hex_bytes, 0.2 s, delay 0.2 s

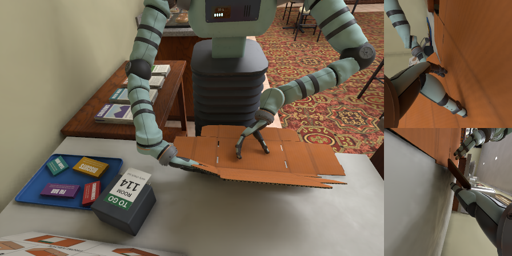R -18 524 324, 21 66 -72, 98 -14 17, 25, tips 47 87 62, 23 121 81, 4 128 87. L 179 532 465, 9 73 -67, 98 4 18, 81, tips 12 12 103, 17 -89 103, 3 -90 105. Base. Camera 1324, -4 66 75, 100 6 0

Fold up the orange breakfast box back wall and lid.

78783E7E27836BE702B2C8008008007FA8057F28008008008008008008008008001628008008007F682780B800800800800800800
